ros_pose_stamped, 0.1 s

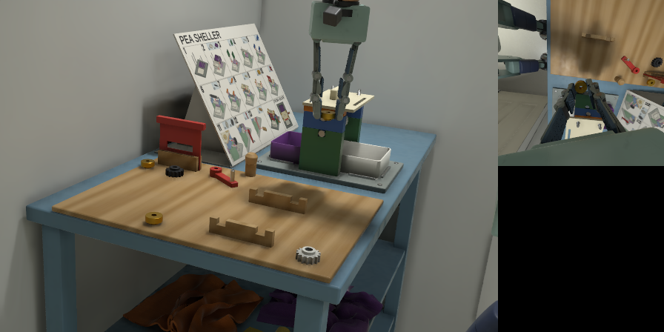R 405 -60 1034, 1 -1 -100, 92 39 1, 26. Base. Camera 116 995 1262, 36 -88 -31, -91 -40 6
pose: {position: {x: 0.4045, y: -0.0601, z: 1.0341}, orientation: {x: 0.554, y: 0.832, z: -0.001, w: 0.006}}
gripper: {position: 0.0264}
base: {forward: 0.0000, left: 0.0000, turn_left: 0.000}

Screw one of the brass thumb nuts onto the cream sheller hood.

pose: {position: {x: 0.4130, y: -0.0891, z: 1.0741}, orientation: {x: 0.539, y: 0.842, z: -0.002, w: 0.002}}
gripper: {position: 0.0001}
base: {forward: -0.0001, left: -0.0001, turn_left: 0.000}
